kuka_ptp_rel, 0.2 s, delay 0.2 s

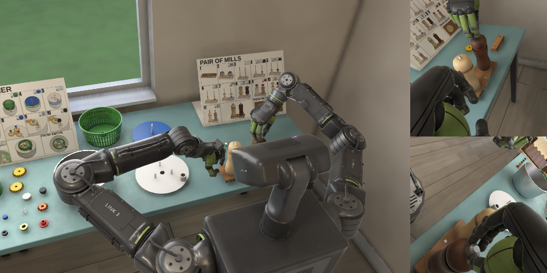R joints 83 44 -65 67 115 -100 -77, 513 -254 186, 0 0 -100, -26 96 0, 9, tips 15 35 124, 24 59 126, 6 58 124, -10 40 59, -21 40 54. L joints 103 38 -91 120 93 -49 49, 370 -26 218, -28 -28 -92, -71 70 0, 13, tips 18 -27 107, 17 -67 108, 6 -44 74, -10 -40 66, -22 -39 59. Torso joints 368. Base. Camera -336 341 1079, 68 -29 -67, -34 -94 6

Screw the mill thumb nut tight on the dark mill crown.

R: PTP_REL {A1 -1.73, A2 7.11, A3 0.03, A4 12.81, A5 -7.28, A6 13.53, A7 24.75}
R: GRIP(0.0)
R: SET_ring({ring_x 0.1, ring_y 0.7, ring_z -1.4})
R: SET_little({little_x -0.3, little_y 0.8, little_z -1.8})
L: PTP_REL {A1 -0.06, A2 0.07, A3 0.01, A4 -0.08, A5 0.10, A6 0.01, A7 -0.19}
L: GRIP(12.8)
